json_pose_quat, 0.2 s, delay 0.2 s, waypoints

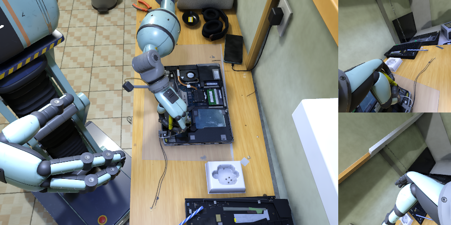R 505 -36 492, 7 94 -32, 99 -10 -8, 96, tips 15 -12 123, 21 106 124, 4 106 125, -13 107 122. L 431 221 75, 13 -16 -98, -99 -9 -12, 6, tips 17 -32 106, 18 -62 108, 6 -43 74, -10 -41 66. Camera 707 -103 814, -36 41 -84, 74 67 1
{"right": {"position": [0.505, -0.036, 0.492], "rotation": [0.414, -0.619, -0.527, -0.410], "gripper": 0.096, "thumb": [0.015, -0.012, 0.123], "index": [0.021, 0.106, 0.124], "middle": [0.004, 0.106, 0.125], "ring": [-0.013, 0.107, 0.122]}, "left": {"position": [0.431, 0.221, 0.075], "rotation": [0.013, 0.730, -0.675, 0.102], "gripper": 0.006, "thumb": [0.017, -0.032, 0.106], "index": [0.018, -0.062, 0.108], "middle": [0.006, -0.043, 0.074], "ring": [-0.010, -0.041, 0.066]}}

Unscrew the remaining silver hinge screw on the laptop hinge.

{"right": {"position": [0.506, -0.037, 0.492]}, "left": {"position": [0.438, 0.221, 0.076], "rotation": [0.045, 0.523, -0.845, 0.099], "thumb": [0.017, -0.031, 0.106]}}
